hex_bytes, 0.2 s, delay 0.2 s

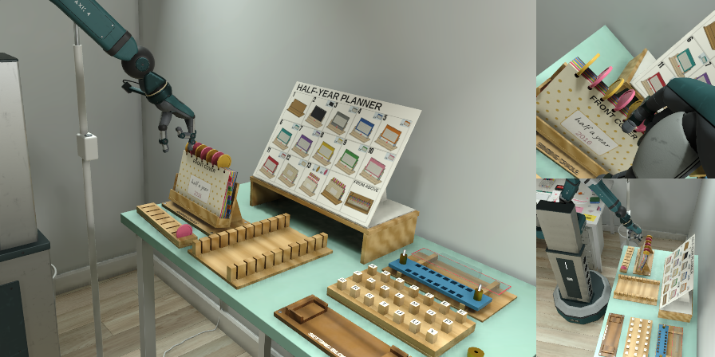R -210 391 1287, 1 99 -13, 80 8 60, 35, tips 15 12 124, 15 81 125, 6 44 74. Base. Camera 603, 2 34 94, 100 -5 0

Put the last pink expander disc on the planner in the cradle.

8C573BA1C7B282481CA2F800800800800800800800800800800800800
